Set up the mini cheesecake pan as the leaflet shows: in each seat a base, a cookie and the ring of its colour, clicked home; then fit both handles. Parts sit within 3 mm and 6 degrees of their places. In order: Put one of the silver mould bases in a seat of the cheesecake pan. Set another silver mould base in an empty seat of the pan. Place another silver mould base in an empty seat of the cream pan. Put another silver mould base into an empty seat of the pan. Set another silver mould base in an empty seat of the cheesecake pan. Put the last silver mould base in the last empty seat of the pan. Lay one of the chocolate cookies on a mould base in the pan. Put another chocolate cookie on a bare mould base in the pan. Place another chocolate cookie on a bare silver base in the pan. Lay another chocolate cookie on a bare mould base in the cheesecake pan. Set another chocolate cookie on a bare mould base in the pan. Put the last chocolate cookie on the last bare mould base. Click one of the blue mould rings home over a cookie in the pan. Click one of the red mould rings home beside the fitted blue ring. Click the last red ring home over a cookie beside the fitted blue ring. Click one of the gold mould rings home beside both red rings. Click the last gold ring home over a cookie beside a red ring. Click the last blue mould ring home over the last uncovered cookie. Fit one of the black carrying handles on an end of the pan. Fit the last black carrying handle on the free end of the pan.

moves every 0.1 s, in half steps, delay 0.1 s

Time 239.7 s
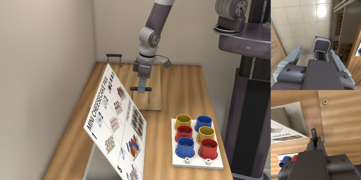C528 R509653532487599501507500600013e547538550 L666630457501600501405500532094e677518499

R599488448
R589488434
R578488422
R564488410
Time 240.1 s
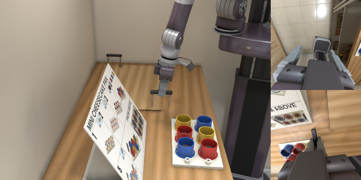C528 R528651519487599501507500600013e559534542 L666630457500600501405500532094e678518499

R551488404498502499500
R544490400
R541490398
R539488397
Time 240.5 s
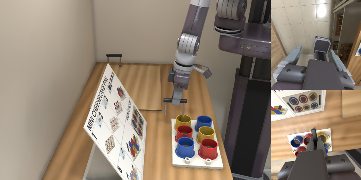C528 R538649498487599501508500600013e568535532 L666630457500600501405500532094e677518499

R539486394
R539488394
R539490394
R539496397
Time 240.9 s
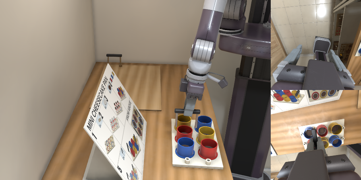C528 R546647476488599501508500600013e574540521 L666630457500600501405500532094e678518499

R537508400
R529536419
R521558442
R513560470497502501500
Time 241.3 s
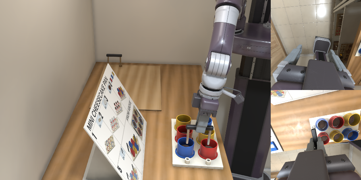C528 R553651457488599502508499600013e578552511 L666630457500600501405500532094e678518499

R505550489
R503532499
R501518503
R501506503
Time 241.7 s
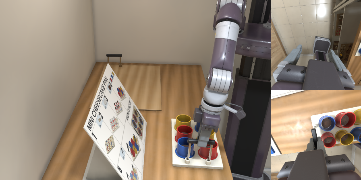C528 R554661454488599501509500600013e579563507 L666630457500600501405500532094e678518500

R501502503
hold
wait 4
R498498503
hold
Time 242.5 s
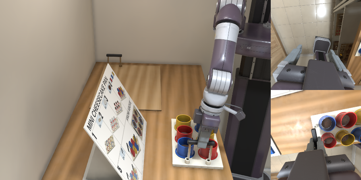C528 R554661454488599501509500600013e579563507 L666630457500600501405500532094e678518499

hold
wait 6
R501500503
R499502504
R499504504
